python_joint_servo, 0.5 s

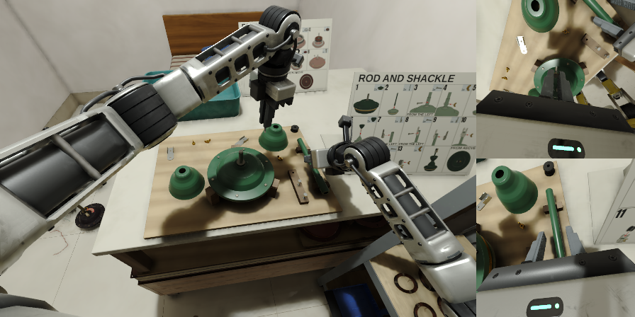R joints 23 25 -29 101 -157 69 16, 542 -162 62, 62 19 -77, 28 -96 0, 40. L joints 75 -3 -57 55 -124 108 -6, 538 0 189, -1 1 -100, -80 -60 0, 9. Torso joints 461. Base. Head 8 49. Camera 117 11 512, 65 10 -75, 15 -99 0
right.servo_j([0.399, 0.444, -0.505, 1.764, -2.733, 1.208, 0.285])
right.gripper.move(0.040)
left.servo_j([1.301, -0.045, -0.990, 0.952, -2.157, 1.877, -0.102])
left.gripper.move(0.009)
torso.move(0.461)
base.move(0.000, 0.000, 0.000)
head.move(0.146, 0.851)

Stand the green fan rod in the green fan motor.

right.servo_j([0.433, 0.398, -0.532, 1.623, -2.746, 1.119, 0.254])
left.servo_j([1.301, -0.045, -0.989, 0.954, -2.157, 1.878, -0.100])
left.gripper.move(0.000)
head.move(0.144, 0.850)
